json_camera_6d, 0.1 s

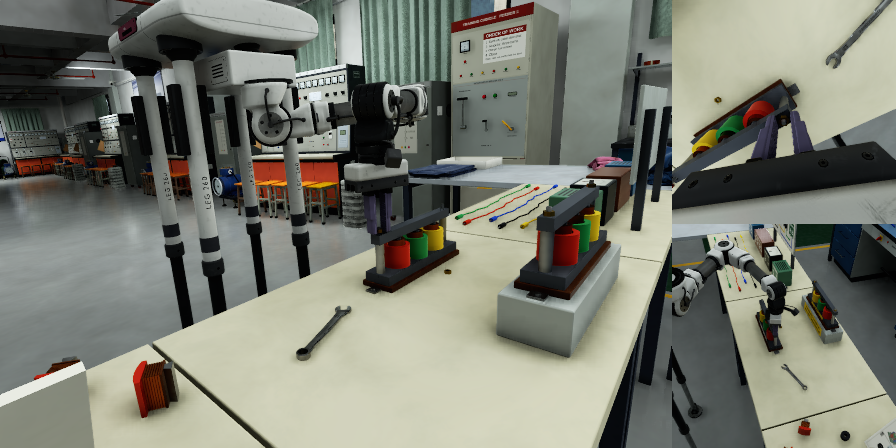R 81 4 727, 7 97 25, -89 18 -43, 19. Base. Camera 312, -7 -97 -25
{"arm": {"position": [0.081, 0.004, 0.727], "rotation": [0.459, 0.188, -0.869, -0.886, 0.175, -0.430], "gripper": 0.019}, "base": [0.000, 0.000, 0.000]}

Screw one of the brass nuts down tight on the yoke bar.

{"arm": {"position": [0.081, 0.004, 0.727], "rotation": [0.826, 0.082, -0.558, -0.559, 0.244, -0.792], "gripper": 0.019}, "base": [0.000, 0.000, 0.000]}
